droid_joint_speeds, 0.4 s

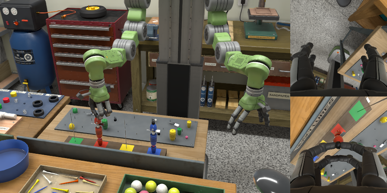R joints 4 18 46 45 125 141 -105, 601 -232 167, -1 0 -100, -68 -73 0, 6, tips 18 -12 130, 18 10 130, -18 5 129, -18 -5 129. L joints 20 5 63 40 127 138 -130, 538 365 162, 0 1 -100, 53 -85 -1, 126, tips 18 74 147, 18 -74 147, -18 -74 147, -18 74 147. Torso joints 825. Base. Camera 1589 222 871, -84 -22 -50, -24 97 -2

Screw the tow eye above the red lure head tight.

[-0.03, 0.30, -0.50, 0.25, -0.07, 0.09, 2.05, 1.00, 0.000, 0.000, 0.000, 0.000, -0.003, 0.000, 0.000, -0.002, -0.002, 0.000, 0.000, 0.000, 0.00, -0.01, 0.01, 0.00, 0.00, 0.00, 0.00, 0.00, 0.000, 0.000, 0.000, 0.000, 0.000, 0.000, 0.000, 0.000, 0.000, 0.000, 0.000, 0.000, 0.000, 0.000, 0.000, 0.000]
